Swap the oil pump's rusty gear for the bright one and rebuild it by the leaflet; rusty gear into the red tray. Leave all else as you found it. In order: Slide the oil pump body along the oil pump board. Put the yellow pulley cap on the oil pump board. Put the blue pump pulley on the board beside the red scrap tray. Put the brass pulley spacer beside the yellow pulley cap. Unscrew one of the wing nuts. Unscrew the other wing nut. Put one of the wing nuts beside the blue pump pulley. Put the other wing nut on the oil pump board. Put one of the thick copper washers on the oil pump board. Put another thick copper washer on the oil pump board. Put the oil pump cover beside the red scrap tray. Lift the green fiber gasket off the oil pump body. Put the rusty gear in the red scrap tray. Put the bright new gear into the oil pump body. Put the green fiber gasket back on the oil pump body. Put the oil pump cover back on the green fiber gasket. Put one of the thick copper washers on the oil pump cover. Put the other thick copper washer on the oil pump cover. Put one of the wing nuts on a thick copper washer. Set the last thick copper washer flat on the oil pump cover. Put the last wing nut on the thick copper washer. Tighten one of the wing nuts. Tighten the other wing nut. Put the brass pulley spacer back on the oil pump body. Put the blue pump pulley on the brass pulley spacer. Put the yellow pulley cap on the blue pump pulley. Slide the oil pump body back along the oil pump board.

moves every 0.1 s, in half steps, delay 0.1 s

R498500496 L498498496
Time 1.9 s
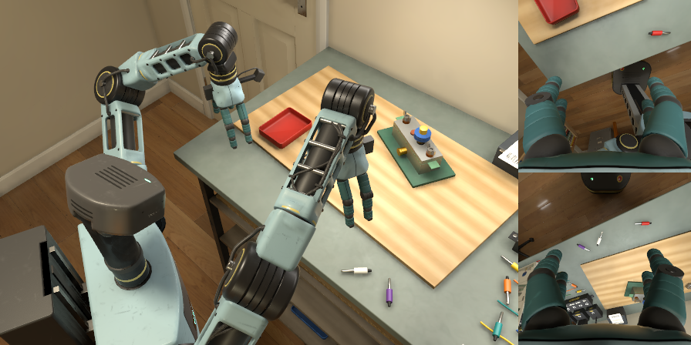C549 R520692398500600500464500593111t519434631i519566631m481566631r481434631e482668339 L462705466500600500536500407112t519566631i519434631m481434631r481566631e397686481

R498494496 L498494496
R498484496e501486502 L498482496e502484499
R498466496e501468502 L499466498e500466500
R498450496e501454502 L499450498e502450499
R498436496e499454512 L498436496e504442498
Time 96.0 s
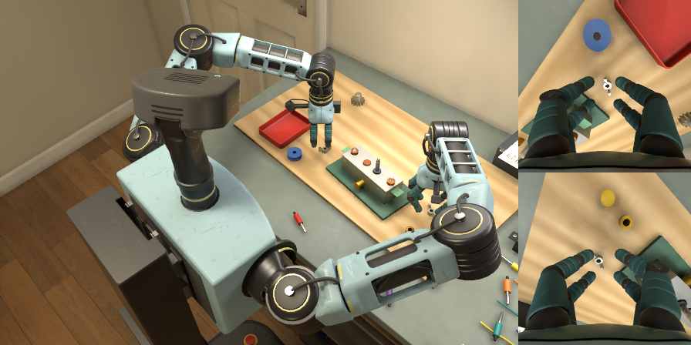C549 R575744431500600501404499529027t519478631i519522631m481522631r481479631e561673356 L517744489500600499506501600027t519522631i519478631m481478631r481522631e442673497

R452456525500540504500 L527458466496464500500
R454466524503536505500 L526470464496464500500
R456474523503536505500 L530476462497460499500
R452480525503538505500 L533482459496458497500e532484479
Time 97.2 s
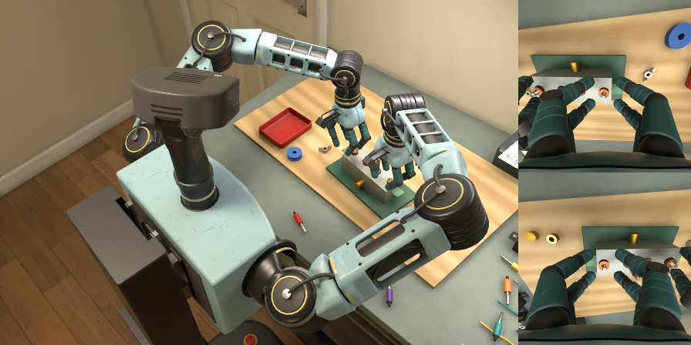C549 R552735444496600507443492582028t519478631i519522631m481522631r481479631e556666365 L533734471504600494444508582027t519522631i519478631m481478631r481522631e455667488

hold
R499508498502500499500 L499510498499498498500
R501518497 L501520497
R501526497 L501530497
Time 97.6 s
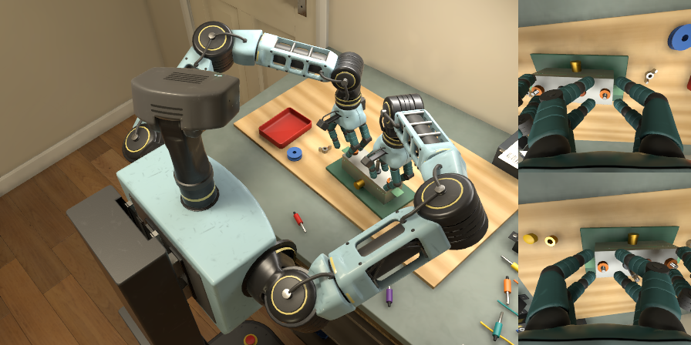C549 R552736444496600507443492582028t519478631i519522631m481522631r481479631e556666365 L533735471505600493443508582027t519522631i519478631m481478631r481522631e455667488

R501530497 L501532497
R499526498 L499528498
R497520499 L499522498
R497512499 L497514499
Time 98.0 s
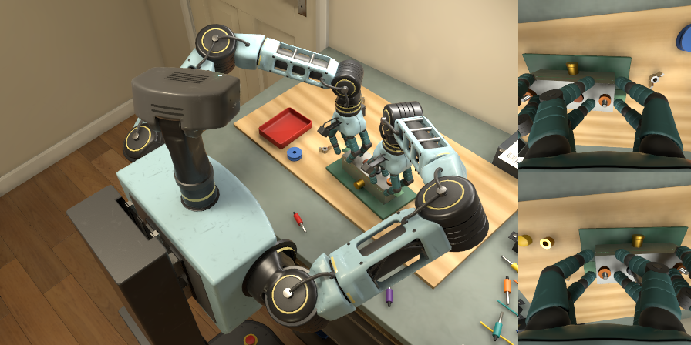C549 R552741444496600507443492582028t519478631i519522631m481522631r481479631e557668365 L533741471505600493443508582027t519522631i519478631m481478631r481522631e456670489

Rm500501500
L497502499
Rt500505500i500494500m500495500r500506500 Lt500495500i500505500m500505500r500495500
hold
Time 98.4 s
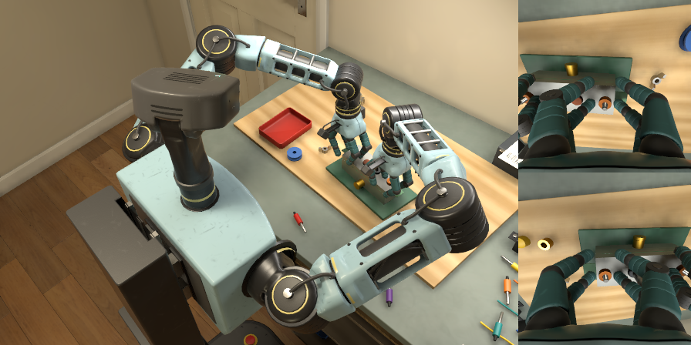C549 R552742444496600508443491582027t519478631i519522631m481521631r481479631e557668365 L533742471506600493443509582027t519522631i519479631m481478631r481522631e456670489

Ri500494500m500495500r500506500 Lt500495500i500505500r500498500
Rt500505500i500494500m500495500r500501500 Lt500494500i500505500m500505500r500501500
Ri500494500m500495500 Lt500495500i500505500m500505500
Rt500505500i500494500m500499500 Lt500494500i500505500m500505500
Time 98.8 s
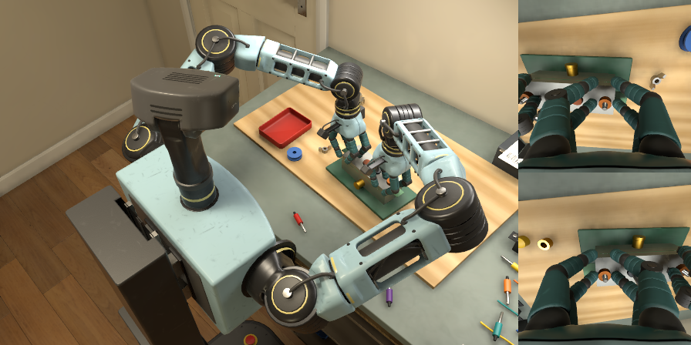C549 R552741444496600508443491582013t519484631i519514631m481517631r481482632e557668365 L533742471506600493443509582013t519515631i519485631m481481631r481520631e456670489

R499502498t500505500i500494499 Lt500494500i500505500m500506500
Rt500505500i500494499 Lt500494500i500505500
Rt500505500i500495500 Lt500494500i500505500m500506500
Rt500505500i500496500 Li500505500m500507499
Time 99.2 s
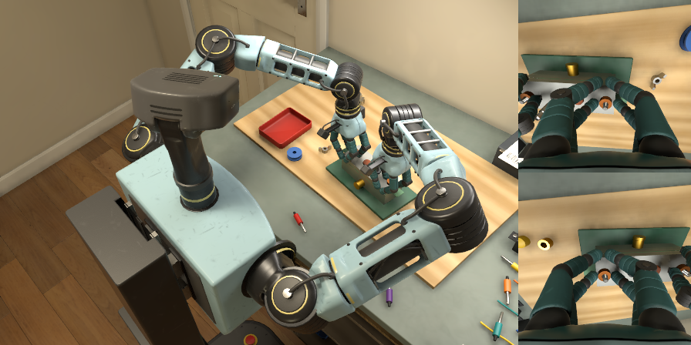C549 R552741444496600508443491582001t519490631i519507631m481517631r481482632e557668365 L533741470506600493443509582001t519507631i519491631m481484632r481521631e456670489

Rt500505500 Li500505500m500507499
Rt500502499i500497498m500495498r500506498 Lm500507500
Rt500502498i500495497m500494498r500507498 Lt500497499i500503499m500503499r500498499
R497496499t500503498i500493497m500492498r500508498 L496498502t500495498i500506497m500507497r500494498
R497488499 L496492502m500506497
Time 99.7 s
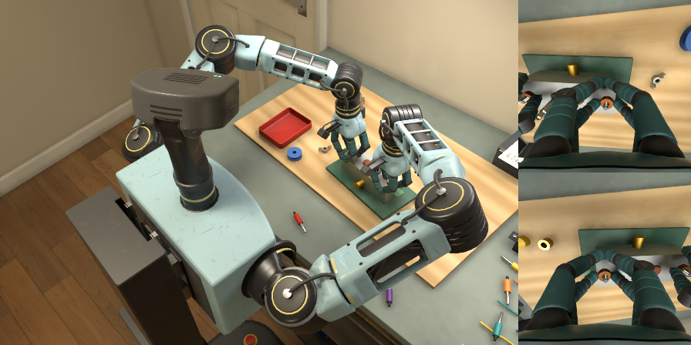C549 R552742444496600508443491582000t519493631i519506631m481517631r481483631e557668365 L533741470506600493443509582000t519506632i519493632m481486632r481521631e456670489

R497474499 L496476502t500495498m500507498r500494499
R497460499 L497462499i500506497
R497456499 L497456499t500495498m500506498
R497460495 L495460498
